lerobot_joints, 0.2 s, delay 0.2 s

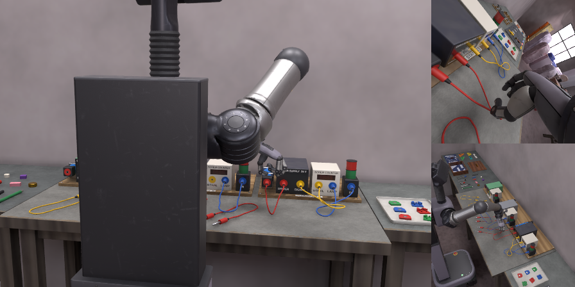R joints 133 27 27 105 102 80 -31, 468 -236 103, 0 0 -100, -10 -99 0, 11, tips 14 22 91, 14 57 92, 5 36 62, -8 34 56. Torso joints 707. Base. Camera -897 -259 469, 97 14 -19, 15 -99 1
{"j1.pos": 133.0, "j2.pos": 27.0, "j3.pos": 27.3, "j4.pos": 104.7, "j5.pos": 102.4, "j6.pos": 79.9, "j7.pos": -31.2, "grip.pos": 14, "thumb_x.pos": 14.4, "thumb_y.pos": 22.5, "thumb_z.pos": 90.7, "index_x.pos": 14.2, "index_y.pos": 56.9, "index_z.pos": 91.6, "middle_x.pos": 4.8, "middle_y.pos": 36.1, "middle_z.pos": 62.1, "ring_x.pos": -8.4, "ring_y.pos": 33.7, "ring_z.pos": 55.6, "t1.pos": 707.1, "forward.pos": 0.0, "left.pos": 0.0, "turn_left.pos": 0.0}

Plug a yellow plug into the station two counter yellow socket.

{"j1.pos": 132.8, "j2.pos": 26.7, "j3.pos": 27.4, "j4.pos": 104.4, "j5.pos": 102.6, "j6.pos": 80.1, "j7.pos": -31.2, "grip.pos": 14, "thumb_x.pos": 14.6, "thumb_y.pos": 22.0, "thumb_z.pos": 90.5, "index_x.pos": 14.2, "index_y.pos": 57.3, "index_z.pos": 91.7, "middle_x.pos": 4.7, "middle_y.pos": 36.2, "middle_z.pos": 62.3, "ring_x.pos": -8.4, "ring_y.pos": 33.7, "ring_z.pos": 55.7, "t1.pos": 707.1, "forward.pos": 0.0, "left.pos": 77.9, "turn_left.pos": 0.0}
